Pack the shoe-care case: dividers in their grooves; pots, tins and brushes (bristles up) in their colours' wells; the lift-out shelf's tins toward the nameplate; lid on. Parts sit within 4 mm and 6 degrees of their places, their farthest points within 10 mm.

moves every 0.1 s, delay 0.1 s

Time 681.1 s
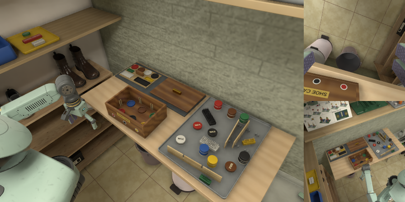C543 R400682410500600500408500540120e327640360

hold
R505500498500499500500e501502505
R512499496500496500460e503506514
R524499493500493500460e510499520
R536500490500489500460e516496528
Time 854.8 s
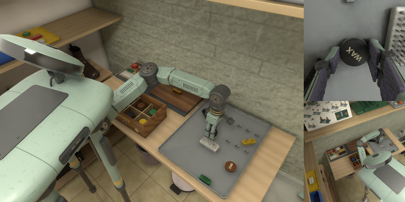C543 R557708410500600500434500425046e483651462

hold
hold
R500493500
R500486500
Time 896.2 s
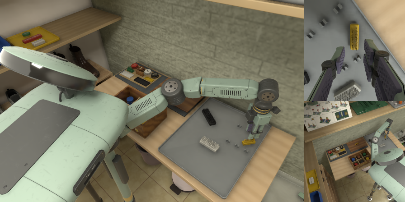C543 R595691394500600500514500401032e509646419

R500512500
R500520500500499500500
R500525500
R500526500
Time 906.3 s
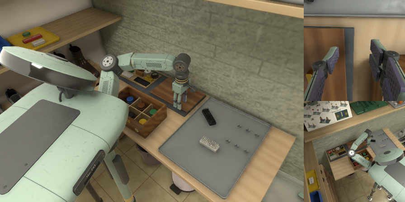C543 R522688443500600501433500425052e435640469

R527499452e545509496
R528500451e547508493
R527500453499501500500
R527499452
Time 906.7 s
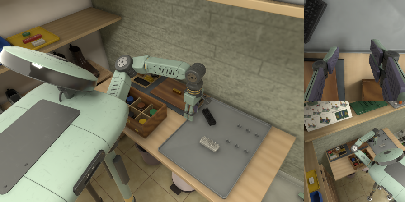C543 R534688422500600500433500425052e454641466

R527499451e545503481
R527500452e547510480
R527503453e544508477
R521512463500500499500
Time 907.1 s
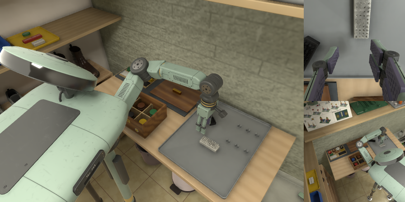C543 R546688402499600500433500426052e474641458

R514521475
R507522488
R502515497
R500507500
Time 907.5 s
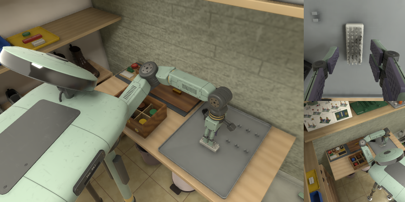C543 R551696392500600500433500426052e484644452

hold
hold
hold
R499505501
R499512500
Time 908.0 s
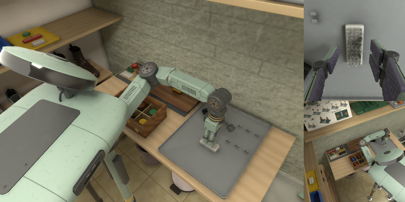C543 R551697392500600500433500426052e484645452

R500519500
R500521500
R500518500
R500513500
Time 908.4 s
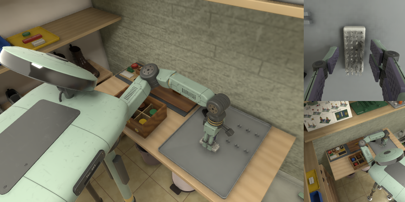C543 R551705392500600500433500426052e484648453

R500506501
R500502500
hold
R500500500500500500473
hold
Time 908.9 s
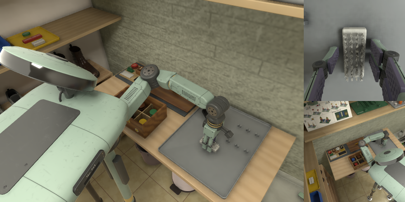C543 R551707392500600500433500426052e485649454

hold
hold
hold
hold
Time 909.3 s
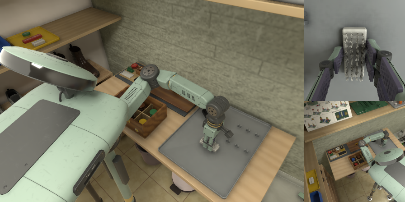C543 R551707392500600500433500426036e485649454

hold
hold
hold
hold
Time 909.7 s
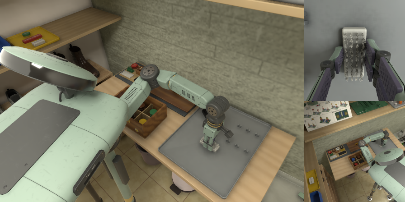C543 R551707392500600500433500426035e485649454

R500497500
R499493501
R495484507
R490476514
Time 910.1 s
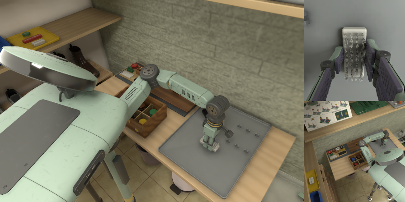C543 R551706392500600500433500426035e484649454

R481473525
R474473535
R470476540
R470479541
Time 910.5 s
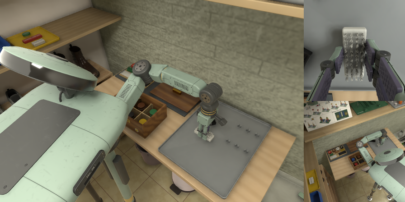C543 R543695403501600500433501426035e473644460

R468480543
R468481543
R468482543
R468482543500499501500e460505511
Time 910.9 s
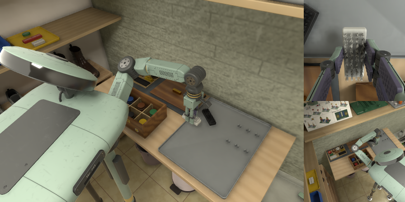C543 R530686420501600500433500426035e454643467

R468484543
R468487544
R467492545e455499502
R467496545e453494498
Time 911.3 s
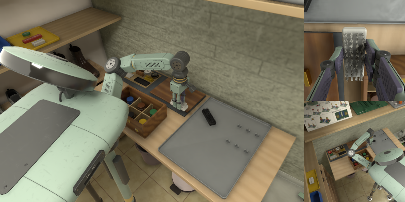C543 R516679439501600499433500425035e436646471

R467498545e457501498
R467499545e458499495
R467500545e460495491
R467500544e465500492
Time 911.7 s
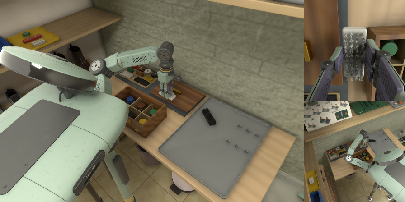C543 R502678458501600499433500425035e417645470

R467501545e467500491
R467503545e470496489
R467504544e474500491
R468506544
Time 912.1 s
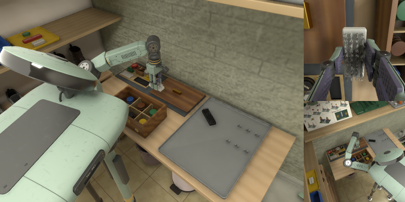C543 R488679477500600499433500425035e402645466

R467507545
R467509544e483498491
R467509545501499501500e486494491
R467507545e490501495
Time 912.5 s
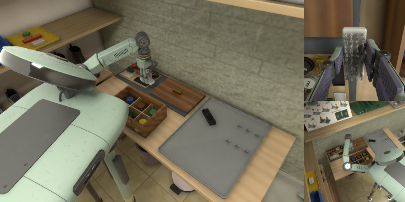C543 R474682496500600499433500425035e393647463

R468508544e493507499
R468509545
R469508543
R468508544
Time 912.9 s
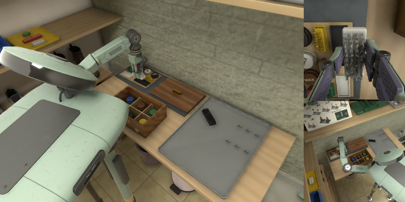C543 R459686515500600499434500425035e390649463

R468509544
R469509545501499500500
R469511545
R472513541
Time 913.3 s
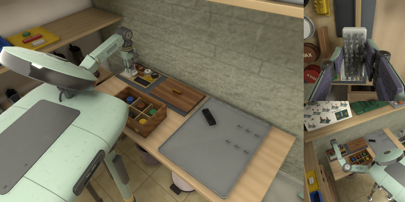C543 R445689534500600499434499425035e392652465

R479521530
R488528518
R496524508
R500515502
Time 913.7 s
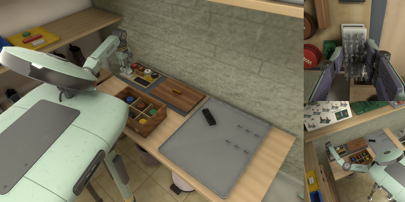C543 R435698547500600500435500424035e396656468

R501506500500500500500
hold
hold
R501500500
